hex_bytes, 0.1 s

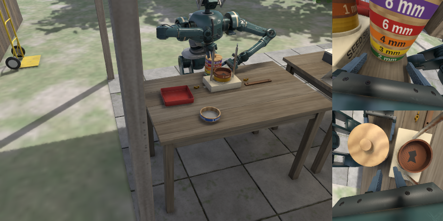R 310 825 1790, 22 97 13, 63 -4 -77, 31. L 423 990 1899, -87 43 -25, -28 0 96, 110. Base. Camera 1014, -1 59 81, 100 2 0

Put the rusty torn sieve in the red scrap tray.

80889B85E83173A7ABBE7800800800800800800000800800800
